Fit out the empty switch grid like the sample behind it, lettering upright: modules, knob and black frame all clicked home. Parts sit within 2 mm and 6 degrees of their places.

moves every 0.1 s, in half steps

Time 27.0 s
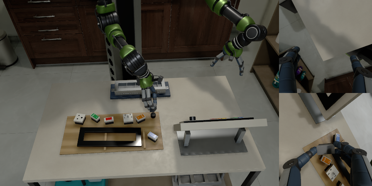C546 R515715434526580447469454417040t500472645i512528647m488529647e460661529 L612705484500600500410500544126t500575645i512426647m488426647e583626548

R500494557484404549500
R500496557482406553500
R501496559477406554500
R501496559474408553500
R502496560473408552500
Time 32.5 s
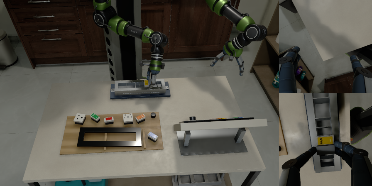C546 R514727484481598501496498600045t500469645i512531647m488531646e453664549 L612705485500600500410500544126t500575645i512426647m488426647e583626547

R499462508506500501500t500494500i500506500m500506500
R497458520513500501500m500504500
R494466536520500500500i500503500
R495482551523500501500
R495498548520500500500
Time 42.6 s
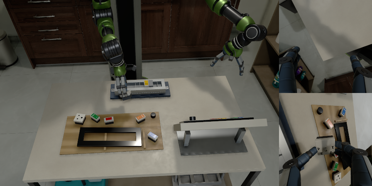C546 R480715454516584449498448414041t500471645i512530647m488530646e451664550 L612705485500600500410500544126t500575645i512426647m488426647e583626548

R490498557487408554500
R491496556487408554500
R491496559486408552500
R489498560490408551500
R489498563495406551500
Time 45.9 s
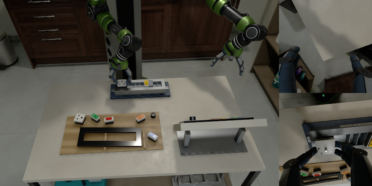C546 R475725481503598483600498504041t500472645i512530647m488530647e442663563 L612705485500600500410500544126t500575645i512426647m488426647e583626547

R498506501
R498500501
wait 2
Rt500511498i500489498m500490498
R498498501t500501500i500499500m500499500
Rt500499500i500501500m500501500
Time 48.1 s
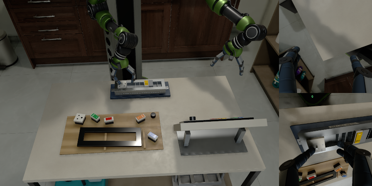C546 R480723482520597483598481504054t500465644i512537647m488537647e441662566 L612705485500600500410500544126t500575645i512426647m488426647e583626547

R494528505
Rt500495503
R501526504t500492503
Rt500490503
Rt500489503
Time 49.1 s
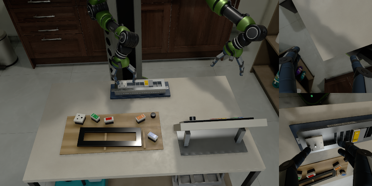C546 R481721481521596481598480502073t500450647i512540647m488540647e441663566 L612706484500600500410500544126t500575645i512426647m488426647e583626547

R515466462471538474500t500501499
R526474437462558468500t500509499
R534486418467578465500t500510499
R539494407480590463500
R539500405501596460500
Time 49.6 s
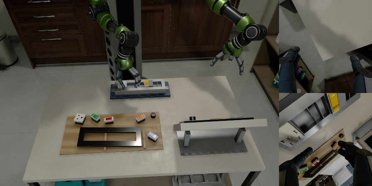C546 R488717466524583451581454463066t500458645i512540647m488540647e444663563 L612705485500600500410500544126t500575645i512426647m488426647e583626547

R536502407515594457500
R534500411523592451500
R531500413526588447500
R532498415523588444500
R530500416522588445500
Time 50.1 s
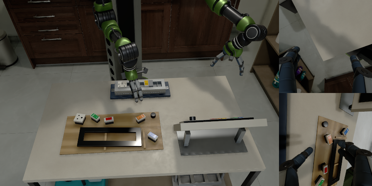C546 R496717446521584450518446418065t500458645i512540647m488540647e454664542 L612705484500600500410500544126t500575645i512426647m488426647e583626548

R530500419519588444500
R529500424518590447500
R528500430516594451500
R527500438515596459500
R524500445514600465500
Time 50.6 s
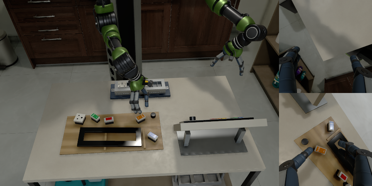C546 R502718430515584448443464426065t500458645i512540647m488540647e458661529 L612705484500600500410500544126t500575645i512426647m488426647e583626548

R525498450510602470500
R523500451509602471500
R523500451507602472500
R524502448506602474500
R524504448507602472500
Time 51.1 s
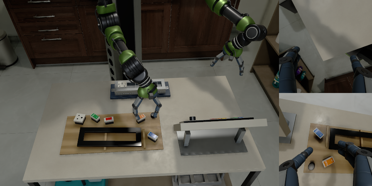C546 R507718418492587452402484487065t500458645i512540647m488540647e461660524 L612705485500600500410500544126t500575645i512426647m488426647e583626548

R526506441509602469500
R527510438514598468500
R526518437522588469500
R522526445529574472500
R513528461528554477500
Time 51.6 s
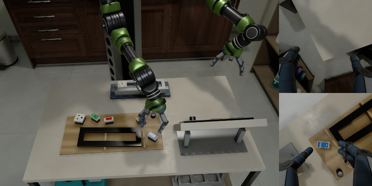C546 R513723405486596475414501551065t500458645i512540647m488540647e470652508 L612705484500600500410500544126t500575645i512426647m488426647e583626548

R507526480522534486500
R502522493512518493500
R500516500
R498512504502502499500
R498508504
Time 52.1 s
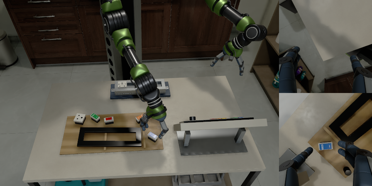C546 R514728404488598484420500560065t500458645i512540647m488540647e473646499 L612705485500600500410500544126t500575645i512426647m488426647e583626548

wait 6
R500496503
hold
R500496503
hold
hold
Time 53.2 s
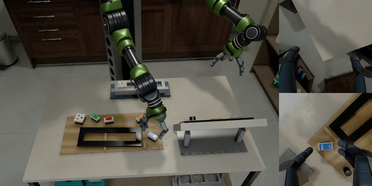C546 R514728404488598484420500560065t500458645i512540647m488540647e473645499 L612705484500600500410500544126t500575645i512426647m488426647e583626548

R501514504t500504500i500496500m500496500
R501530504t500505500i500495500m500495500
R502538503t500505500i500495500m500495500
R501532502t500505500i500495500m500495500
R500522503t500505500i500495500m500495500
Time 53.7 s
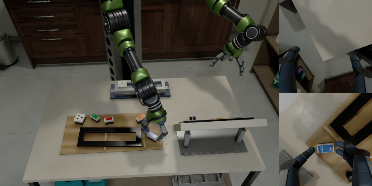C546 R514734404488598484420500560053t500464645i512534647m488534647e475642496 L612705484500600500410500544126t500575645i512426647m488426647e583626548

Rt500505500i500495500m500495500
Rt500505500i500494500m500495500
R498498504t500505500i500494500m500495500
Rt500505500i500494500m500495500
Rt500501500i500498500m500499500
Rt500510497i500492498m500493498
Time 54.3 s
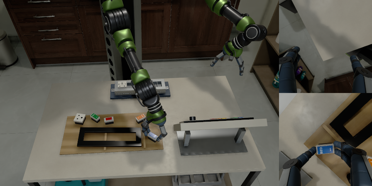C546 R514735404488598484420500560043t500469646i512529647m488529647e475641494 L612705485500600500410500544126t500575645i512426647m488426647e583626548

Rt500519494i500485496m500486496
Rt500525491i500481494m500481494
R500492503t500523492i500481494
R501472504t500523492i500480493m500480494
R500450507497496502500
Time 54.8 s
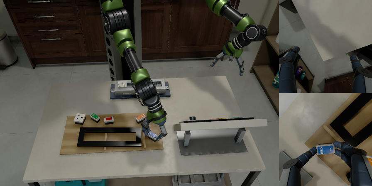C546 R514733403488598484420500560040t500471645i512528647m488528647e475642495 L612705484500600500410500544126t500575645i512426647m488426647e583626548

R501430519484482509500
R502420530473462517500
R506430545463438527500
R507444554460420534500
R508464559465406538500
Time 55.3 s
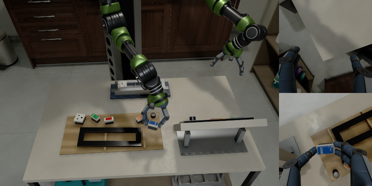C546 R515719410484589458404496526040t500471645i512528647m488528647e469655514 L612705485500600500410500544126t500575645i512426647m488426647e583626548

R508474556475400538500
R506482552484398536500
R507488550489396535500
R505492548493394535500
R505492548496394535500
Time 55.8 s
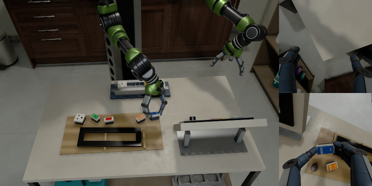C546 R516716421502581441417469454040t500471645i512528647m488528647e463659524 L612705484500600500410500544126t500575645i512426647m488426647e583626548

R504494546496394535500
R504496546496396535500
R504498546494396536500
R505498548491398539500
R507498554486398542500
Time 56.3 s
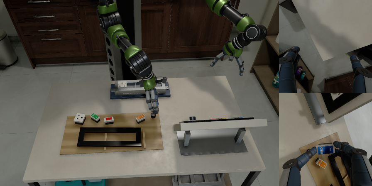C546 R518715431525581447483450415040t500471645i512528647m488528647e463659524 L612705484500600500410500544126t500575645i512426647m488426647e583626548

R510496557481400546500
R510496562478402548500
R510496565475404550500
R511498566472406550500
R512498568472406550500
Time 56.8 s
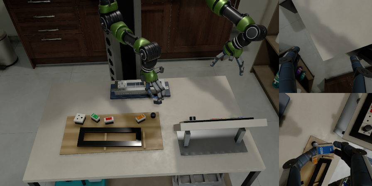C546 R520715445532583453559444442040t500471645i512528647m488528647e464661531 L612705485500600500410500544126t500575645i512426647m488426647e583626548

R511498566471406548500
R510496565470404547500
R508498561472402543500
R508496559473402542500
R508498556477400539500
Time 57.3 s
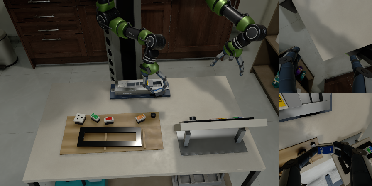C546 R522715458536584460593465511040t500471645i512528647m488528647e458664543 L612705485500600500410500544126t500575645i512426647m488426647e583626548

R508498556480398537500
R508498556487396537500
R507498554494398539500
R509498553500400544500
R512498553505402548500
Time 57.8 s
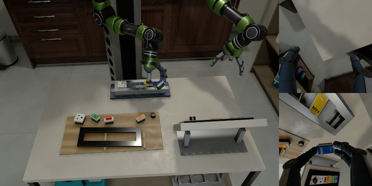C546 R524715470533593482564493577040t500471645i512528647m488528647e451664550 L612705485500600500410500544126t500575645i512426647m488426647e583626548

R513500555511406556500
R516502555515410561500
R514504554516420565500
R514506549515430561500
R509510540512446551500
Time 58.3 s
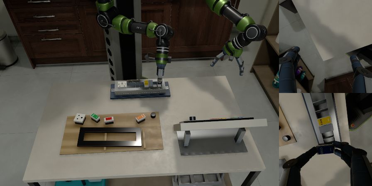C546 R526716481497600500512501599040t500471645i512528647m488528647e458664546 L612705485500600500410500544126t500575645i512426647m488426647e583626548

R507512530509464536500
R503514518505480521500
R501514509
R498514504
R498510501
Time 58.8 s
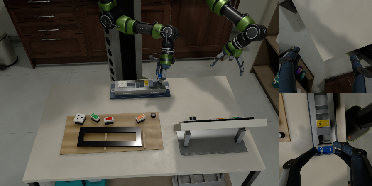C546 R527719485479598501495498600040t500471645i512528647m488528647e462663544 L612705485500600500410500544126t500575645i512426647m488426647e583626548

R498506501
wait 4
R498498501
hold
R497498500
hold
hold
R498500501
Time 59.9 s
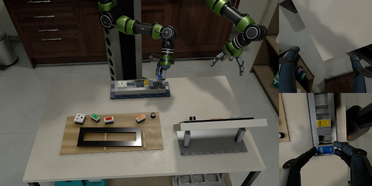C546 R526720484480598502496498600040t500471645i512528647m488528647e462663544 L612705485500600500410500544126t500575645i512426647m488426647e583626548

hold
hold
R498510501499502498500
R497522500499504496500
R497530500
R497530500
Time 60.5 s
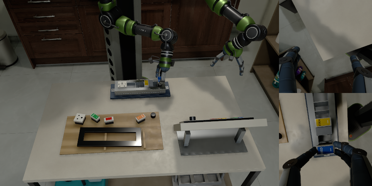C546 R526723484481598502497498600040t500471645i512528647m488528647e461663545 L612705485500600500410500544126t500575645i512426647m488426647e583626548

R498528501499500498500
R498524501
R498518501
hold
hold
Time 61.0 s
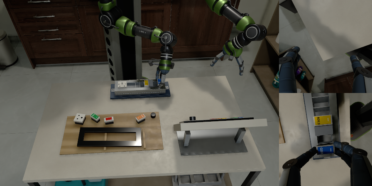C546 R526727484482598501497498600040t500472644i512528646m488529646e462663544 L612705485500600500410500544126t500575645i512426647m488426647e583626548

hold
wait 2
R498502501t500511498i500489498m500489498
R498500501t500501500i500499500m500499500
Rt500499500i500501500m500502500
R498498501t500498500i500503500m500503500
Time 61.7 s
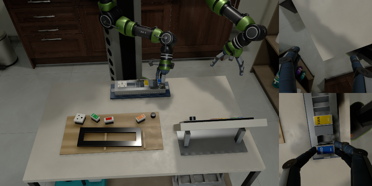C546 R527727484482598501497498600043t500470645i512530646m488530647e462663544 L612705485500600500410500544126t500575645i512426647m488426647e583626547

R498486501t500497500i500503500m500503500
R500470503500500500500t500494500i500506500m500506500
R497456510507500500500i500505500m500505500
R496452518514500499500
R494464536520500500500t500498501
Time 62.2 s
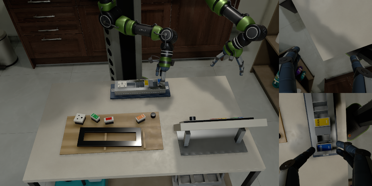C546 R526721485482598505497495600055t500464645i512536646m488536647e461663545 L612705485500600500410500544126t500575645i512426647m488426647e583626548

R493480552523500501500
R494498549518500501500
R495508534513500501500
R497516517
R498520507
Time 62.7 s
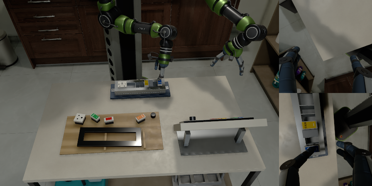C546 R525720494481597516497483599056t500463646i512536646m488536647e460664545 L612705485500600500410500544126t500575645i512426647m488426647e583626548

R497522502
R494526499
R493534500t500496500
R490538503t500494501
R491538504t500492502
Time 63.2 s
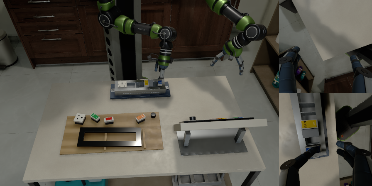C546 R525722493482597514497485599050t500469643i512536646m488536647e460663545 L612705485500600500410500544126t500575645i512426647m488426647e583625547

Rt500490503
R490532507t500488504
R492526506t500488503
Rt500486504
R492522506t500482503i500503500m500503500
